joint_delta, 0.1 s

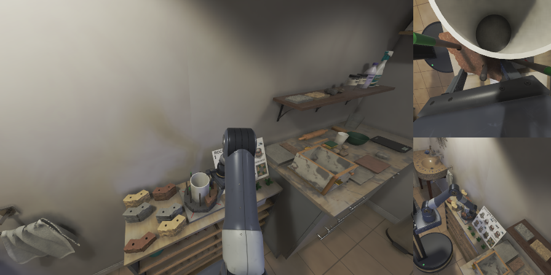R joints 26 54 82 18 55 45, 494 -145 100, -3 30 -95, 99 13 1, 77. Torso joints 582. Base. Camera 24 117 829, 77 -34 -54, -40 -92 0

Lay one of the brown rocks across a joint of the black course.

R501512498500493491484 B500500500
